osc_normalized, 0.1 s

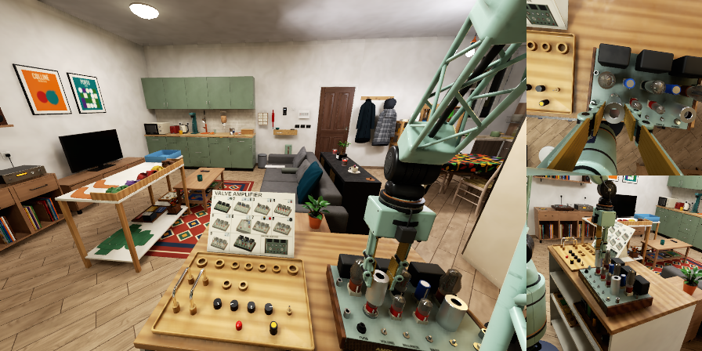R 363 -254 1083, -1 1 -100, -43 -90 0, 45. Base. Head -17 20. Camera 69 183 1545, 90 -27 -34, -29 -96 0

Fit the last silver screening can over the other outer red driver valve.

[-0.002, 0.002, -0.067, 0.000, 0.000, 0.000, 0.60, 0.000, 0.000, 0.000, 0.000, 0.000]
